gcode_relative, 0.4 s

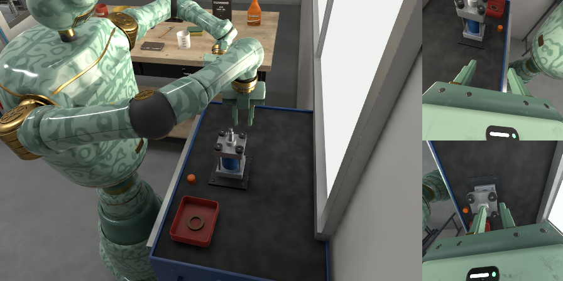R 486 28 201, 0 0 -100, 99 13 0, 30. L 363 226 152, -1 -77 -64, -100 0 1, 70. Base. Camera 575 -636 795, -19 68 -71, 97 22 -5

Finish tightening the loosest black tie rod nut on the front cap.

T1 G91 G1 X1.1 Y-45.8 Z0.2 A0.1 B0.1 C40.8 S30.4
